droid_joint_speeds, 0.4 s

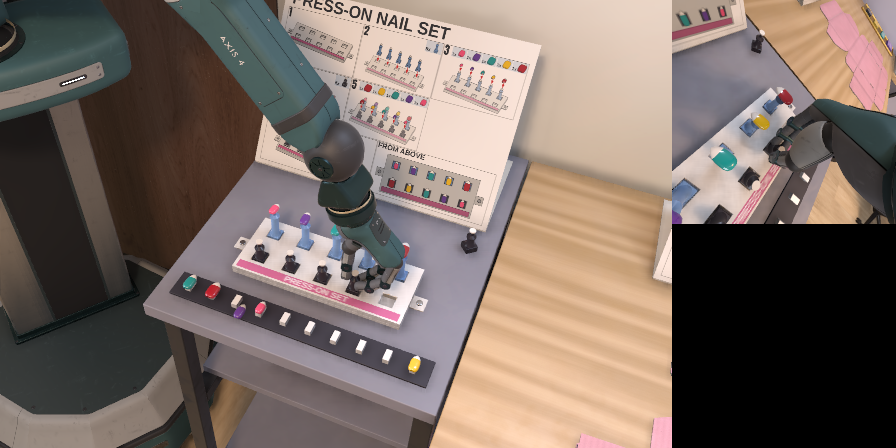R joints -35 58 81 23 -6, 550 358 28, -23 -24 -94, 72 61 -33, 8, tips 15 32 125, 24 55 126, 7 55 126. Torso joints 650. Base. Camera 1100 -26 828, -59 37 -72, 51 86 2

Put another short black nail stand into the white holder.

[0.00, -0.01, 0.02, -0.02, 0.00, 1.00, 0.000, 0.000, 0.000, 0.000, 0.000, 0.000, 0.000, 0.000, 0.000, 0.000, 0.000, 0.000, 0.000]
